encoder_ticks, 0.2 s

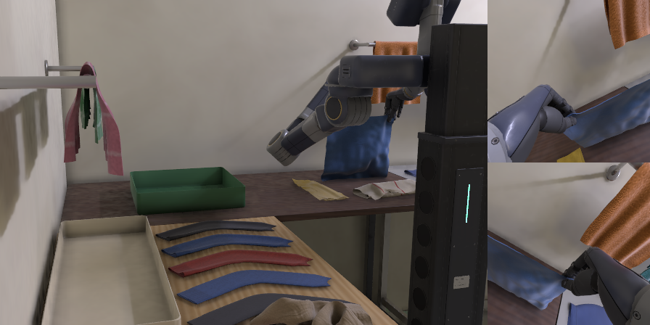R joints 37 57 -40 111 32 -93 30, 554 -191 245, 31 12 -94, 95 0 31, 0, tips 14 39 125, 21 50 125, 3 51 125, -13 47 121, -28 49 110. L joints 18 63 -50 106 24 -91 54, 555 28 246, 30 -26 -92, -95 0 -31, 0, tips 15 -38 126, 21 -52 126, 4 -50 126, -12 -47 122, -28 -49 110. Torso joints 475. Base. Camera -1286 880 468, 95 -26 -19, -26 -96 0
2466,2702,1591,3309,2412,990,2393,0,14,39,125,21,50,125,3,51,125,-13,47,121,-28,49,110,2252,2766,1484,3256,2327,1015,2664,0,15,-38,126,21,-52,126,4,-50,126,-12,-47,122,-28,-49,110,475,0,0,2048

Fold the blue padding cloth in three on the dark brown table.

2485,2670,1579,3351,2402,987,2396,0,16,61,117,20,39,121,4,47,123,-13,47,121,-28,49,110,2260,2745,1466,3295,2306,1002,2677,0,17,-61,117,20,-38,121,5,-45,123,-12,-48,122,-28,-49,110,474,0,0,2048
